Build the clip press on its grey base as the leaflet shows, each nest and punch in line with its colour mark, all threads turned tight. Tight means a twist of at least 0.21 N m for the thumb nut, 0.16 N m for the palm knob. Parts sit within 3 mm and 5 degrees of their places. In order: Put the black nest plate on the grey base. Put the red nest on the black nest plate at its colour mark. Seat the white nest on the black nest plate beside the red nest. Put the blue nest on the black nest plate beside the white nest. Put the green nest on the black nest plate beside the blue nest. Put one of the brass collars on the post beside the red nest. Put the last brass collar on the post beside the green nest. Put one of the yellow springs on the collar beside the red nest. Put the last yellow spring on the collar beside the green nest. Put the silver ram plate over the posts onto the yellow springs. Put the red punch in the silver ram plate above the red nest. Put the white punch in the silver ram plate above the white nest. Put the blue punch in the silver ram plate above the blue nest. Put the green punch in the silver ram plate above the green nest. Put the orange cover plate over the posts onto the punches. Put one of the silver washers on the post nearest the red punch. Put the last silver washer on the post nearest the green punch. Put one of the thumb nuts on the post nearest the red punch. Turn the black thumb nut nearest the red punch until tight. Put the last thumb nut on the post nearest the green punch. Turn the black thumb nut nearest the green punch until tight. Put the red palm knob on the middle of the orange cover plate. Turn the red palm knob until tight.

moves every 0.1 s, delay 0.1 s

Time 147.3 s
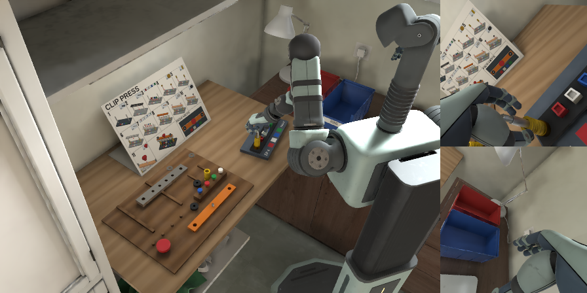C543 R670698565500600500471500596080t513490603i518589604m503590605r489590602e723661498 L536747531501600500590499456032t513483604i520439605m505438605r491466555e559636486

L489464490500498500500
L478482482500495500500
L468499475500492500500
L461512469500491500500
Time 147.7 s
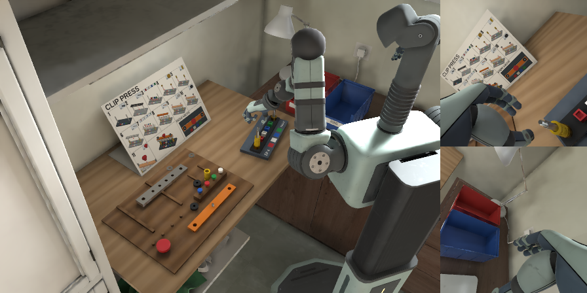C543 R670698565500600500471500596080t513490603i518589604m503590605r489590602e723661499 L532735527501600500591499460032t513483604i520439605m505438605r491466556e556630478

L459517466500490500500
L458519464500490500500
L458519465500490500500
L459519465500490500500
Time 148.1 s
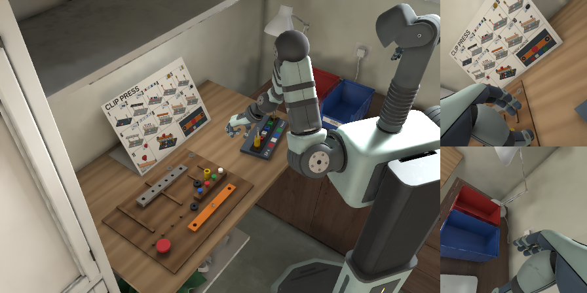C543 R670698565500600500471500596080t513490603i518589604m503590605r489590602e723661499 L513742512501600500597499475032t513483604i520439605m505438605r491466556e541633477

L459519466501490500500
L460520466501490500500
L464520470500491500500
L473522477500493500500
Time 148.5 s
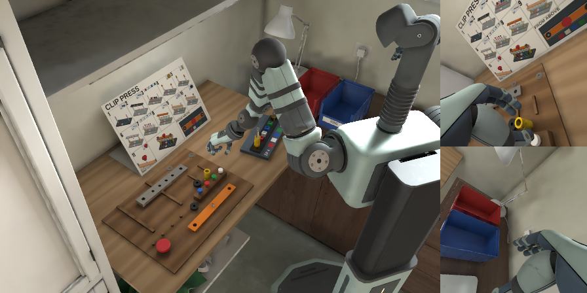C543 R670698565500600500471500596080t513490603i518589604m503590605r489590602e723661499 L498750500502600501599498487032t513483604i520439605m505438605r491466556e531637476

L483523485500496501500e478521507
L492519493500498501500
L498514497
L501507499
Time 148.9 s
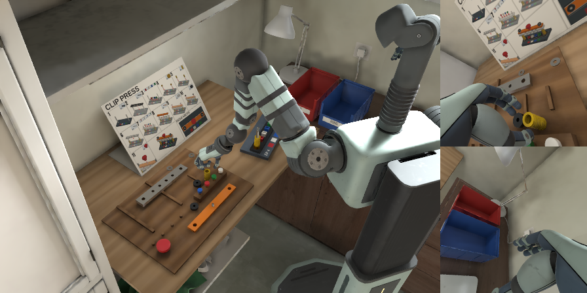C543 R670698565500600500471500596080t513490603i518589604m503590605r489590602e723661499 L490759493501600501600499494032t513483604i520439605m505438605r491466556e521645477

hold
hold
L500499499
hold
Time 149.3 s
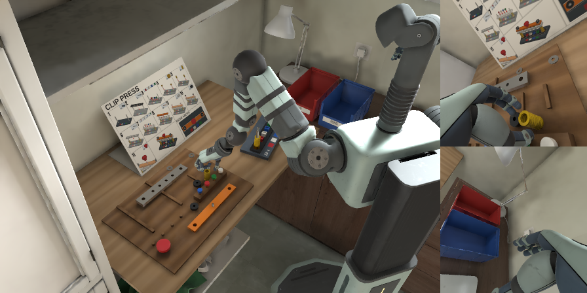C543 R670698565500600500471500596080t513490603i518589604m503590605r489590602e723661499 L490761493501600501600499494032t513483604i520439605m505438605r491466556e520646479

hold
hold
L500499500
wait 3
L499501499
L497502499500499500500
L496503499499499500500
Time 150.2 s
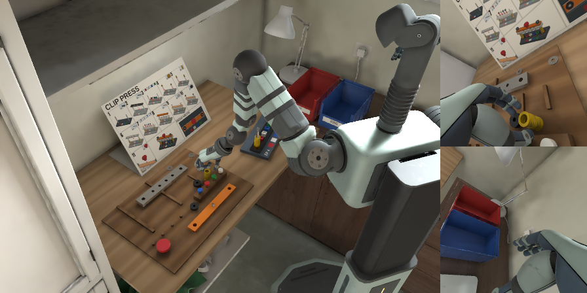C543 R670698565500600500471500596080t513490603i518589604m503590605r489590602e723661499 L490761494501600501600499494032t513483604i520439605m505438605r491466556e521646479

L497504499
L499505499
L500506499
L500506499
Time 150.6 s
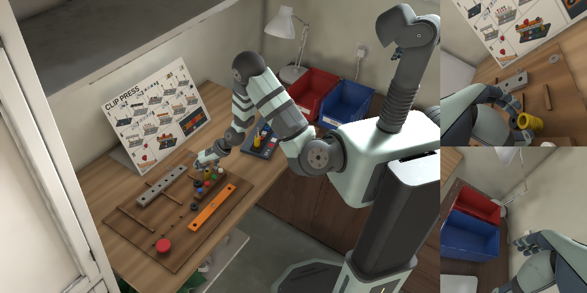C543 R670698565500600500471500596080t513490603i518589604m503590605r489590602e723661499 L489763493501600500600499495032t513483604i520439605m505438605r491466556e520648481

L500505499
L500505499
hold
hold
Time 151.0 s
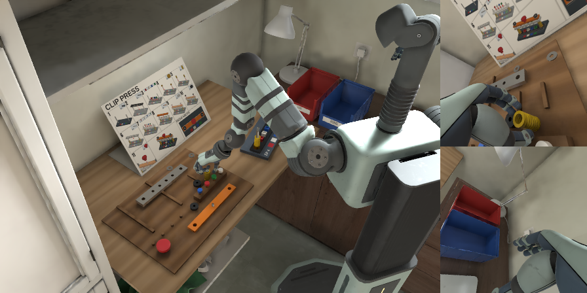C543 R670698565500600500471500596080t513490603i518589604m503590605r489590602e723661499 L489765493501600500600499495032t513483604i520439605m505438605r491466556e519650482

hold
Lt500497500i500503500m500504500
L500500499t500496500i500504500m500505500
Li500504500m500505500
Lt500497500i500504500m500505500
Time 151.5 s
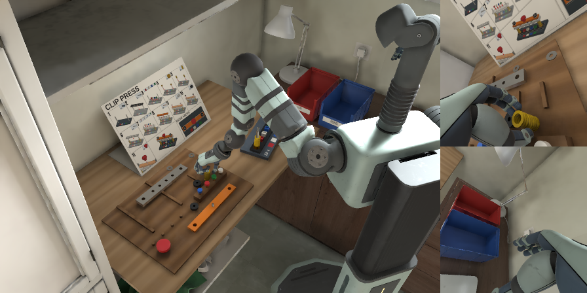C543 R670698565500600500471500596080t513490603i518589604m503590605r489590602e723661499 L489765493501600500600499495027t513481604i520441605m505441605r491466556e519650482

Lt500497500i500504500m500505500
Li500504500m500505500
Lt500497500i500505500m500505500
Lt500497500i500505500m500501499
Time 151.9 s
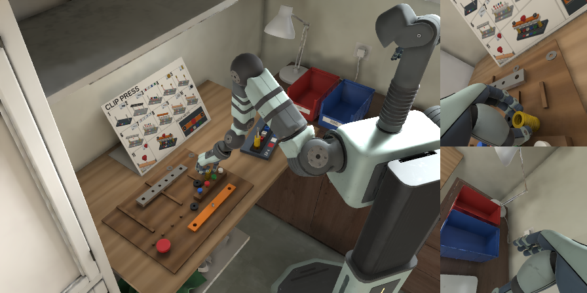C543 R670698565500600500471500596080t513490603i518589604m503590605r489590602e723661499 L489765494501600500600499495019t513478604i520446605m505447606r491466556e519650482

Lt500501500i500505500
Lt500492498i499503499m500505498r500500499
Lt501482495i498507497m500509497r500500497
Lt501485496i498505498m500507498
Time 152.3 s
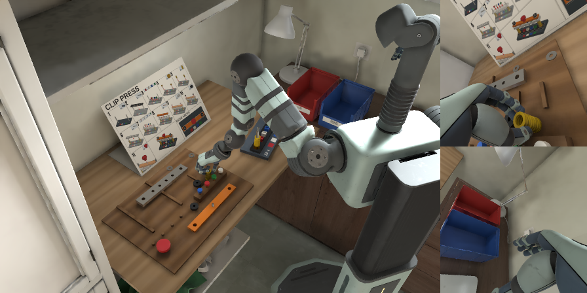C543 R670698565500600500471500596080t513490603i518589604m503590605r489590602e723661499 L489765494501600500600499495016t513478604i520449606m505450605r491466555e519650482

Lt502484495i499507497m500507497
Lt502483495i499508497m499508497r500500498
Lr500500498
Lm499508496r500500498
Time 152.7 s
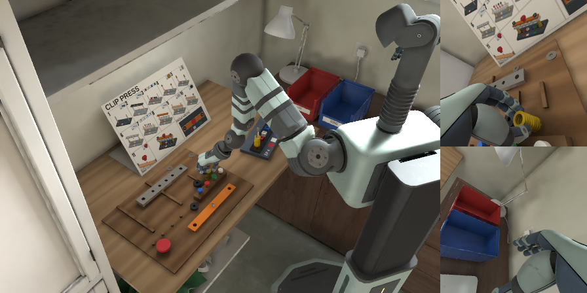C543 R670698565500600500471500596080t513490603i518589604m503590605r489590602e723661499 L489765493501600500600499495014t513476604i520448605m505450605r491466552e519650482

Lt501482494i498509497r500500498
L500498499m500508496r500500498
L500496499t501481494r500499498
L500489499t501481493r500499498
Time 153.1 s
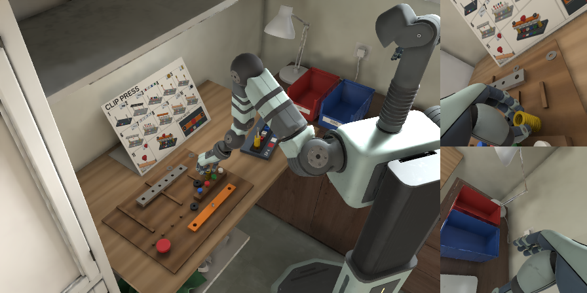C543 R670698565500600500471500596080t513490603i518589604m503590605r489590602e723661499 L489765494501600500600499495014t513476604i520448605m505451605r491466550e519650482

L500481499t501480493i498510496m500509496r500499498
L502475501
L506470505500501500500r500499499
L512469513500503501500t502479492m500510495
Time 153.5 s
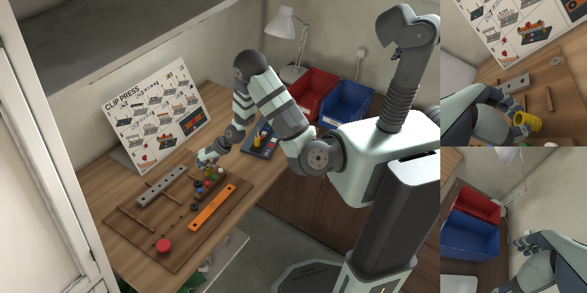C543 R670698565500600500471500596080t513490603i518589604m503590605r489590602e723661498 L489757494501600500600499495014t513476604i520448605m505450605r491465548e523642476

L519471521500504501500
L525477529500506500500i499511496
L531483536500507500500t501478492m499511495
L535486541500508500500i498512496
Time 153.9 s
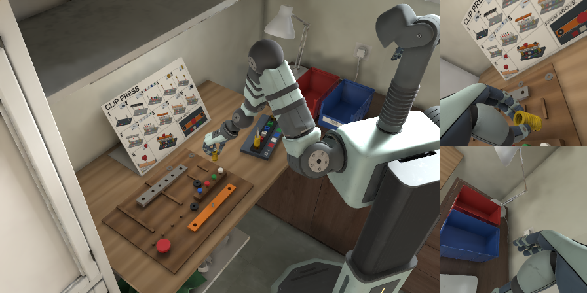C543 R670698565500600500471500596080t513490603i518589604m503590605r489590602e723661499 L498746504500600500599500488014t513475604i520448605m506450605r491464547e535635477

L537488542500508500500
L537487542500509499500
L537487542500509499500
L535487541500508500500
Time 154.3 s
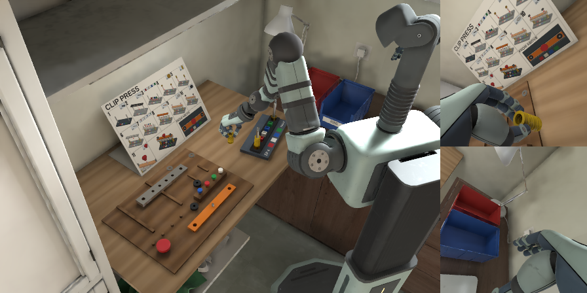C543 R670698565500600500471500596080t513490603i518589604m503590605r489590602e723661499 L512741520500600500597500477013t513475604i520448605m505450605r491464547e545634481

L536488542500508500500
L536488542501509500500
L535487542501509500500
L535487542501509500500
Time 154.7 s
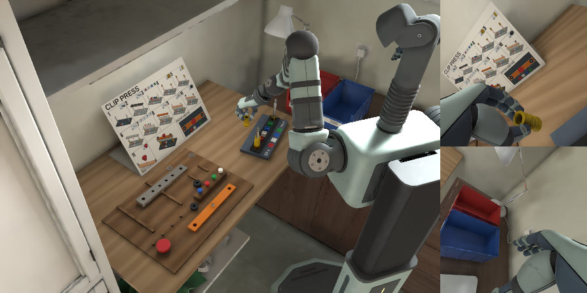C543 R670698565500600500471500596080t513490603i518589604m503590605r489590602e723661499 L529735541500600500593500464013t513475604i520448605m505450605r491464547e559636486

L535487541500508499500
L536487541500508499500
L536487542501509500500e512517517
L533490538501508500500e505521519
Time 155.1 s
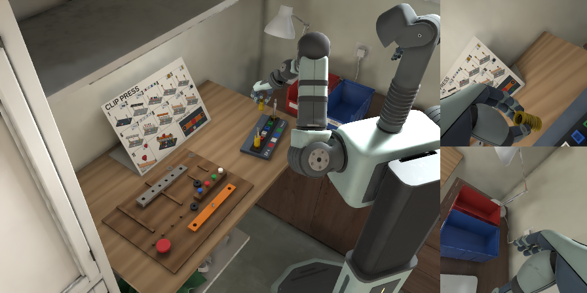C543 R670698565500600500471500596080t513490603i518589604m503590605r489590602e723661499 L542731556500600499589499454013t513475604i520448605m505450605r491464547e565639489

L529495534500507500500e506523519
L523501527500506500500e507522518
L516505518501504500500e504519515
L509507510501502500500e500516511
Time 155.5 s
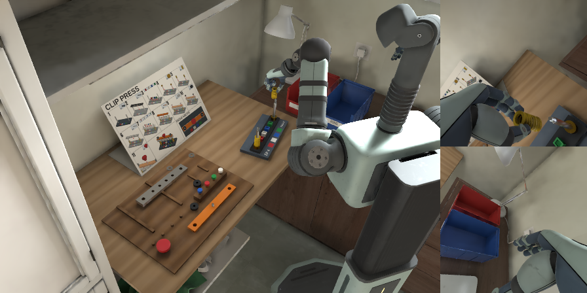C543 R670698565500600500471500596080t513490603i518589604m503590605r489590602e723661498 L555729571500600499584499445013t513475604i520448605m505450605r491464547e568648497

L503507503e498512508
L500505500e497507505
hold
L499500498
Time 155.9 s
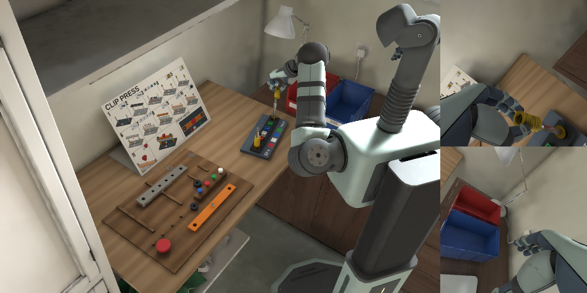C543 R670698565500600500471500596080t513490603i518589604m503590605r489590602e723661498 L558732575500600500583500444013t513475604i520448605m505450605r491464547e567652500

hold
hold
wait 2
L499499497
hold
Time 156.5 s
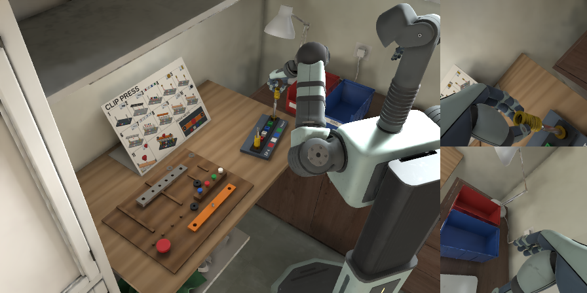C543 R670698565500600500471500596080t513490603i518589604m503590605r489590602e723661498 L558732574500600500583500444013t513475604i520448605m505450605r491464547e567652500

L499499498m500512494
hold
hold
hold
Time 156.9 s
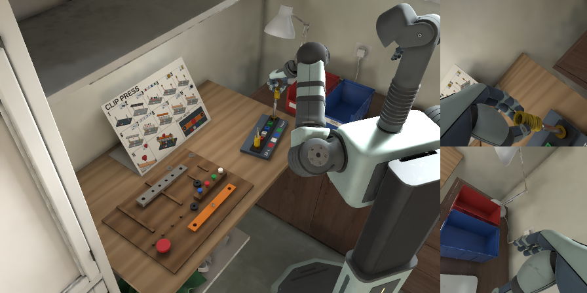C543 R670698565500600500471500596080t513490603i518589604m503590605r489590602e723661498 L558732574500600500583500444014t513476604i520448605m505450605r491464547e567652500

L498500499499500501500
L497501499499500502500
L498502499
L499502499
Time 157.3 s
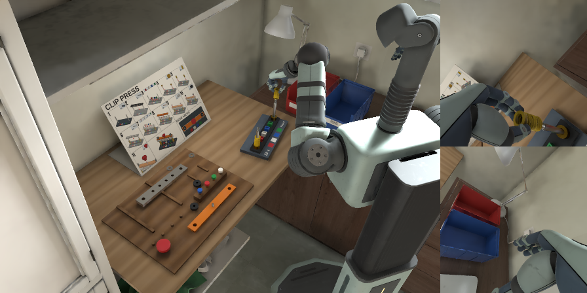C543 R670698565500600500471500596080t513490603i518589604m503590605r489590602e723661498 L557732574498600499583501444014t513476604i520448605m505450605r491464547e568653500

L499503498500500500500
L499504498
L499505498
L499504499
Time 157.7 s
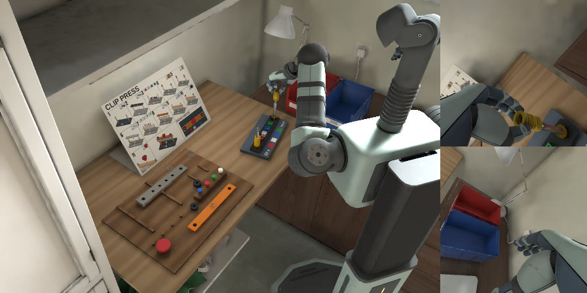C543 R670698565500600500471500596080t513490603i518589604m503590605r489590602e723661498 L557734574498600499583501444014t513476604i520448605m505450605r491464547e568654501

L499504499
L499504499
L499505498
L499505498
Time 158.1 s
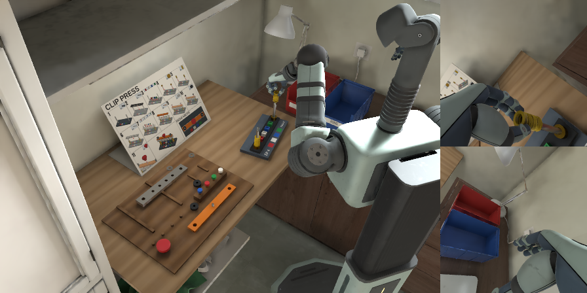C543 R670698565500600500471500596080t513490603i518589604m503590605r489590602e723661498 L557736574498600499583501444014t513476604i520448605m505450605r491464547e568655502

L499505498
L500504498
L500504498
L500504498e498507504
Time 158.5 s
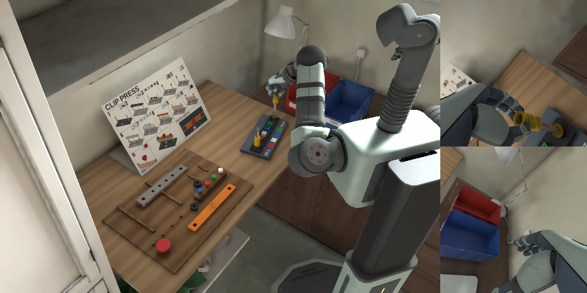C543 R670698565500600500471500596080t513490603i518589604m503590605r489590602e723661498 L557738574498600499583501444014t513476604i520448605m505450605r491464547e568656502

L499503499
hold
hold
hold
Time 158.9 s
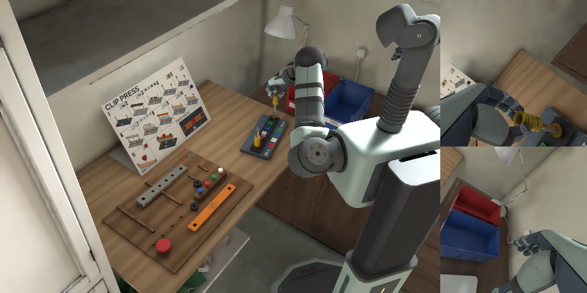C543 R670698565500600500471500596080t513490603i518589604m503590605r489590602e723661498 L557740574498600499583501444014t513476604i520448605m505450605r491464547e567657503

L500501498
L500505498
L499511498
L499515499
L499519499
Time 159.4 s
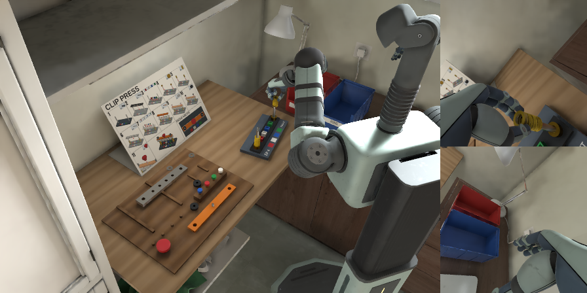C543 R670698565500600500471500596080t513490603i518589604m503590605r489590602e723661498 L557743574498600499583501444014t513476604i520448605m505450605r491464547e567658504

L500520498e497516508
L500520498e495517508
L499518498e496516507
L499515498
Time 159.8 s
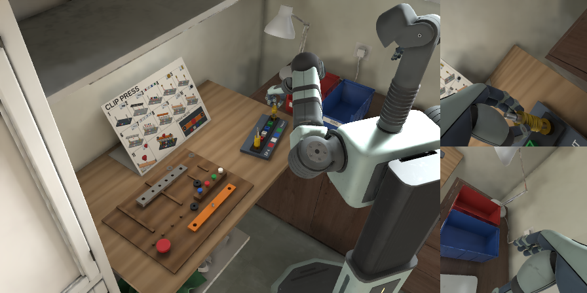C543 R670698565500600500471500596080t513490603i518589604m503590605r489590602e723661498 L557751574498600499583501444014t513476604i520448605m505450605r491464547e566664506

L499512498
L499507499
L500503499t501483494i499508497m499510495
Lt500494498i500503499m500503498
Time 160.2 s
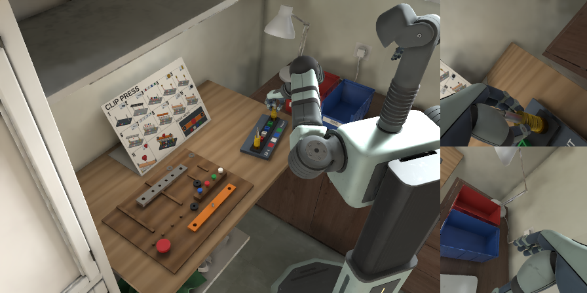C543 R670698565500600500471500596080t513490603i518589604m503590605r489590602e723661498 L557756574498600499583501444014t513476604i520448605m505450605r491464547e565668508

Lt500501500i500499500m500499500
L499500498
Li499499500m500499500
Lt500501500i500499500m500499500
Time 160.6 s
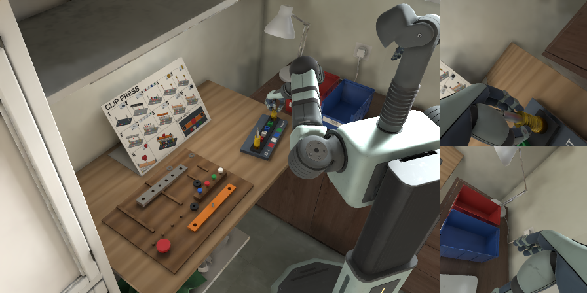C543 R670698565500600500471500596080t513490603i518589604m503590605r489590602e723661498 L557756574498600499583501444017t513478604i520447605m505449605r491464547e565668508

Lt500502500i500497500m500497500
Lt500506500i500493500m500491500r500501502
Lt500506500i500493500m500491500r500501504
Lt500504500r500501504
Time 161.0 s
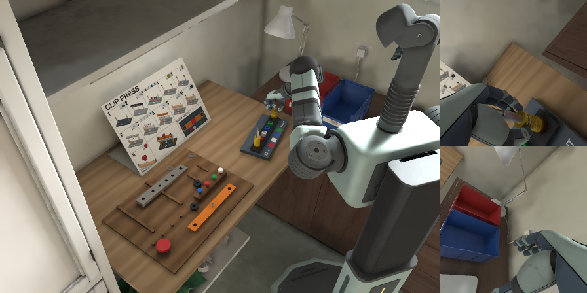C543 R670698565500600500471500596080t513490603i518589604m503590605r489590602e723661498 L557756574498600499583501444029t513482604i520441605m505441605r491465549e565668508

Lt500501500r500501505
Lr500501504
Lr500501504
hold
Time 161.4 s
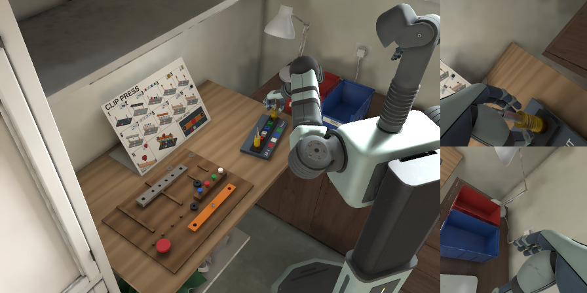C543 R670698565500600500471500596080t513490603i518589604m503590605r489590602e723661498 L557756574498600499583501444032t513483604i520439605m505439605r491466554e565668508

hold
L499491499
L499481499
L499467498
L499457497
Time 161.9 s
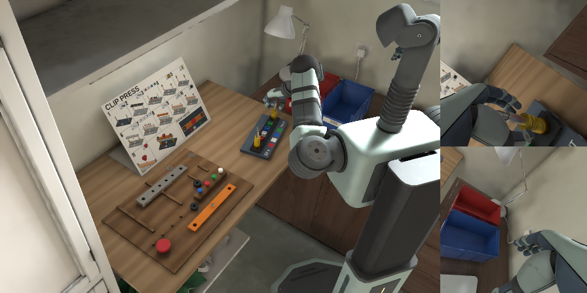C543 R670698565500600500471500596080t513490603i518589604m503590605r489590602e723661498 L557752574498600499583501444032t513483604i520439605m505439605r491466556e565663506

L494454494
L488460489i500499500m500499500
L477476481499501500500
L468492473t500501500i500499500m500498500
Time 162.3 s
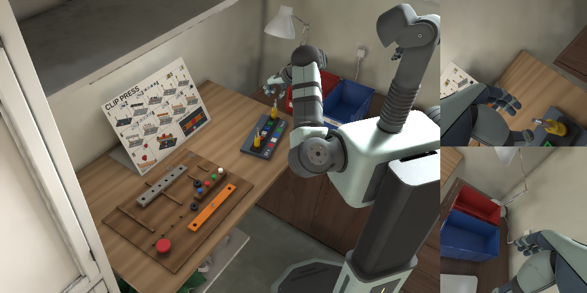C543 R670698565500600500471500596080t513490603i518589604m503590605r489590602e723661498 L555736572498600499583501444032t513483604i520438605m505438605r491466556e563654501

L460503466i500499500m500499500
L457507463t500502500i500499500m500499500
L457508462499500501500m500499500
L457508463499501501500i500498500
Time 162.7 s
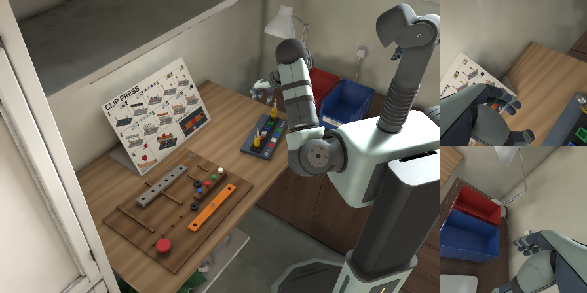C543 R670698565500600500471500596080t513490603i518589604m503590605r489590602e723661499 L540735560498600498582500443034t512484604i520437605m505437605r491466556e549646494

L457508463m500499500
L458509463t500502500m500498500e462497478
L458509463e463500477
L457509463499500501500i500499500e464501475
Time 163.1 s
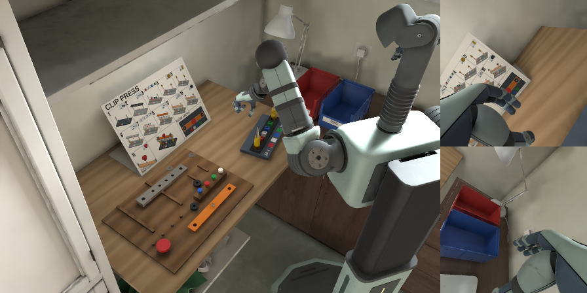C543 R670698565500600500471500596080t513490603i518589604m503590605r489590602e723661498 L520740543497600497582501442038t512486604i520435605m505435605r491466556e529643483

L456509463499501501500e466502472
L457508463t500501500i500499500m500499500e466504469
L457508463
L457508463499500500500i500499500
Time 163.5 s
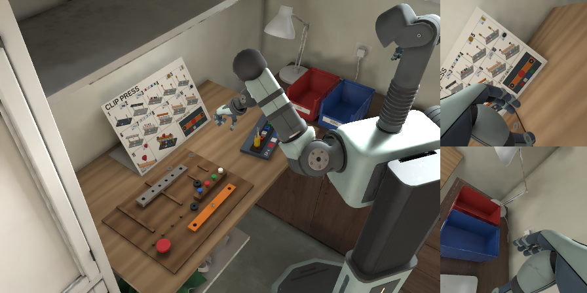C543 R670698565500600500471500596080t513490603i518589604m503590605r489590602e723661499 L504743530497600497581501441040t512487604i520435605m505434605r491466556e518643473

L457509463
L457509462499500501500t500501500m500499500
L457509462
L457508462i500499500
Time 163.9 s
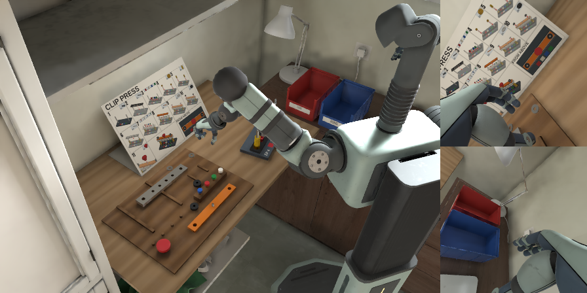C543 R670698565500600500471500596080t513490603i518589604m503590605r489590602e723661499 L484748513496600496581500441041t512488604i520434605m505433605r491466556e503649452

L458508463499501501500
L458509463t500501500i500499500e494506471
L458509463e502497487
L459509464i500499500m500499500e505493499
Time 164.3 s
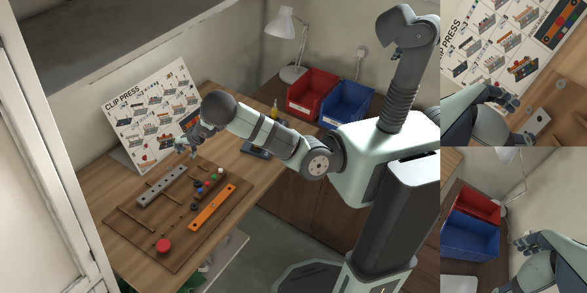C543 R670698565500600500471500596080t513490603i518589604m503590605r489590602e723661499 L466752498496600495580500440043t512488604i520433605m505433605r491466556e500651439

L463511467e502498506
L468514471499501500500e497504510
L478519481e494509513
L489522490e492514515
